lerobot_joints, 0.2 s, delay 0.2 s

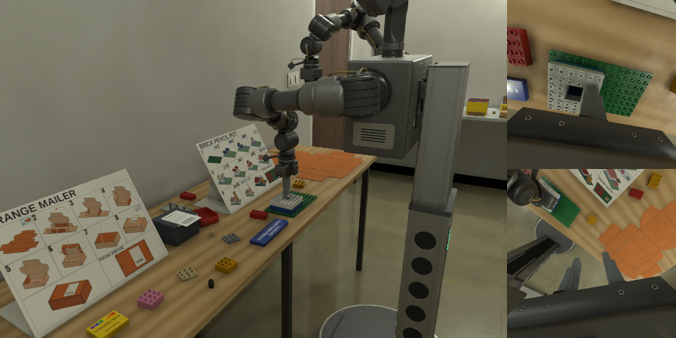R joints 138 35 -116 125 -70 33 126, 420 -239 401, 0 0 -100, 79 -62 0, 39. L joints 84 -4 -113 96 -68 -8 8, 415 -5 61, 0 0 -100, -2 -100 0, 0. Torso joints 763. Base. Camera -220 1250 633, 50 -80 -32, -85 -52 -3
{"right_j1.pos": 138.4, "right_j2.pos": 34.6, "right_j3.pos": -116.5, "right_j4.pos": 125.4, "right_j5.pos": -69.8, "right_j6.pos": 33.5, "right_j7.pos": 125.7, "right_grip.pos": 36, "left_j1.pos": 84.2, "left_j2.pos": -3.9, "left_j3.pos": -113.5, "left_j4.pos": 96.1, "left_j5.pos": -67.8, "left_j6.pos": -8.1, "left_j7.pos": 8.2, "left_grip.pos": 0, "t1.pos": 763.1, "forward.pos": 0.0, "left.pos": 0.0, "turn_left.pos": 0.0}

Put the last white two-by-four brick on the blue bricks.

{"right_j1.pos": 138.4, "right_j2.pos": 34.5, "right_j3.pos": -116.4, "right_j4.pos": 125.4, "right_j5.pos": -69.7, "right_j6.pos": 33.4, "right_j7.pos": 125.8, "right_grip.pos": 36, "left_j1.pos": 84.9, "left_j2.pos": -2.7, "left_j3.pos": -113.2, "left_j4.pos": 97.6, "left_j5.pos": -68.1, "left_j6.pos": -8.1, "left_j7.pos": 8.5, "left_grip.pos": 35, "t1.pos": 763.7, "forward.pos": 0.2, "left.pos": 0.0, "turn_left.pos": 0.0}
